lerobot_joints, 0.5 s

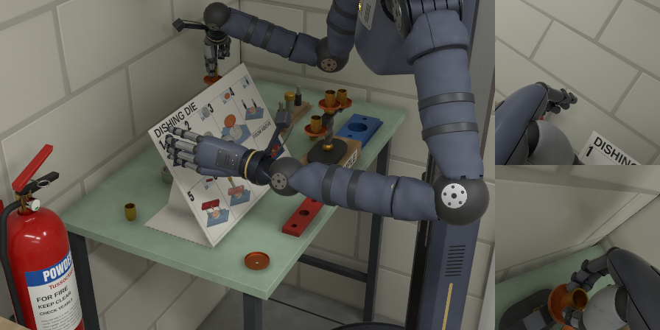R joints 8 17 13 100 -21 -100 69, 444 -490 175, 1 0 -100, 2 -100 0, 19, tips 16 29 124, 24 62 125, 6 65 125, -9 40 57, -21 40 52. L joints -9 41 -23 113 19 7 82, 477 133 303, 36 -91 -18, -90 -29 -32, 96, tips 15 12 123, 21 -106 124, 4 -106 125, -13 -107 122, -28 -104 102. Torso joints 944. Base. Camera 447 1399 989, -4 -86 -51, -100 6 -2
{"right_j1.pos": 8.0, "right_j2.pos": 17.4, "right_j3.pos": 13.2, "right_j4.pos": 99.7, "right_j5.pos": -20.6, "right_j6.pos": -99.6, "right_j7.pos": 68.8, "right_grip.pos": 20, "right_thumb_x.pos": 16.0, "right_thumb_y.pos": 29.4, "right_thumb_z.pos": 124.0, "right_index_x.pos": 24.0, "right_index_y.pos": 62.1, "right_index_z.pos": 125.3, "right_middle_x.pos": 5.9, "right_middle_y.pos": 64.9, "right_middle_z.pos": 125.0, "right_ring_x.pos": -9.4, "right_ring_y.pos": 40.5, "right_ring_z.pos": 57.4, "right_little_x.pos": -21.3, "right_little_y.pos": 40.2, "right_little_z.pos": 52.2, "left_j1.pos": -9.2, "left_j2.pos": 41.4, "left_j3.pos": -22.7, "left_j4.pos": 113.3, "left_j5.pos": 19.1, "left_j6.pos": 7.0, "left_j7.pos": 82.4, "left_grip.pos": 100, "left_thumb_x.pos": 15.0, "left_thumb_y.pos": 12.0, "left_thumb_z.pos": 123.1, "left_index_x.pos": 21.1, "left_index_y.pos": -105.6, "left_index_z.pos": 124.2, "left_middle_x.pos": 4.0, "left_middle_y.pos": -106.2, "left_middle_z.pos": 125.3, "left_ring_x.pos": -12.6, "left_ring_y.pos": -106.9, "left_ring_z.pos": 121.5, "left_little_x.pos": -28.1, "left_little_y.pos": -104.4, "left_little_z.pos": 102.2, "t1.pos": 944.2, "forward.pos": 0.0, "left.pos": 0.0, "turn_left.pos": 0.0}

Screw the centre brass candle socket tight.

{"right_j1.pos": 14.8, "right_j2.pos": 14.4, "right_j3.pos": 13.6, "right_j4.pos": 92.8, "right_j5.pos": -28.7, "right_j6.pos": -108.6, "right_j7.pos": 80.4, "right_grip.pos": 28, "right_thumb_x.pos": 16.2, "right_thumb_y.pos": 25.0, "right_thumb_z.pos": 124.0, "right_index_x.pos": 24.2, "right_index_y.pos": 67.0, "right_index_z.pos": 125.4, "right_middle_x.pos": 6.0, "right_middle_y.pos": 69.3, "right_middle_z.pos": 125.4, "right_ring_x.pos": -9.4, "right_ring_y.pos": 39.5, "right_ring_z.pos": 58.4, "right_little_x.pos": -20.7, "right_little_y.pos": 39.5, "right_little_z.pos": 52.9, "left_j1.pos": -9.2, "left_j2.pos": 41.5, "left_j3.pos": -22.6, "left_j4.pos": 113.4, "left_j5.pos": 19.2, "left_j6.pos": 6.9, "left_j7.pos": 82.5, "left_grip.pos": 100, "left_thumb_x.pos": 15.0, "left_thumb_y.pos": 12.0, "left_thumb_z.pos": 123.1, "left_index_x.pos": 21.1, "left_index_y.pos": -105.6, "left_index_z.pos": 124.2, "left_middle_x.pos": 4.0, "left_middle_y.pos": -106.2, "left_middle_z.pos": 125.3, "left_ring_x.pos": -12.6, "left_ring_y.pos": -106.9, "left_ring_z.pos": 121.5, "left_little_x.pos": -28.1, "left_little_y.pos": -104.4, "left_little_z.pos": 102.2, "t1.pos": 943.1, "forward.pos": 0.0, "left.pos": 0.0, "turn_left.pos": 0.0}
